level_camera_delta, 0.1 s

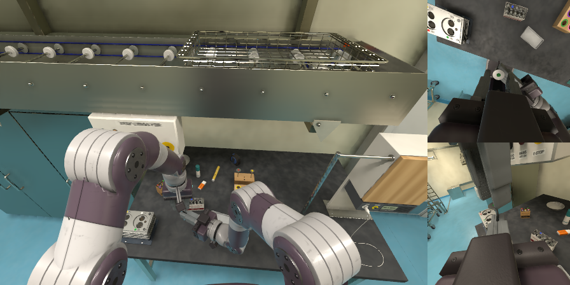R -114 696 376, -86 13 49, 50 0 87, 4. L -121 638 380, 0 100 0, 100 0 9, 37. Base. Camera 957, 0 66 75, 100 0 0

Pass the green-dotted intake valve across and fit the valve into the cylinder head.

R500500500500500500496 L500512499501499500500 B500500500
